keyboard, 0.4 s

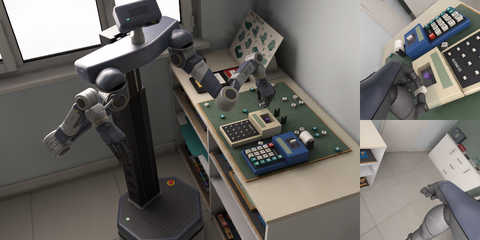R -307 1086 1197, 0 100 0, 74 -1 -67, 96, tips 15 -12 123, 21 106 124, 4 106 125, -13 107 122, -28 104 102. L 328 1300 1718, 0 100 0, -44 0 90, 1, tips 18 -34 106, 20 -56 108, 6 -44 64, -10 -41 57, -22 -41 51. Base. Camera 1406, -4 62 78, 100 7 0

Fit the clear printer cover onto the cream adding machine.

R> s1 L> d8 f20 s46 e10 x1 index 1 -1 1 ring 0 -1 -1
